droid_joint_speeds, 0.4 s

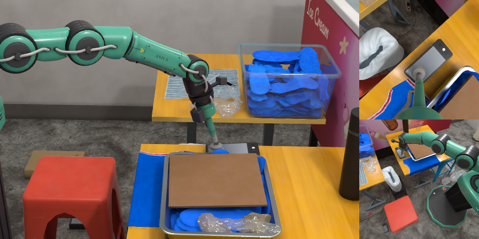R joints 65 87 -6 37 -5 46 156, 341 -628 674, 7 -28 -96, -62 -76 18, 0. Torso joints 607. Camera -1109 -531 1509, 89 1 -45, 2 -100 1

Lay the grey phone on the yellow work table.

[0.00, 0.08, -0.01, -0.07, 0.00, 0.00, 0.00, 1.00, 0.000]
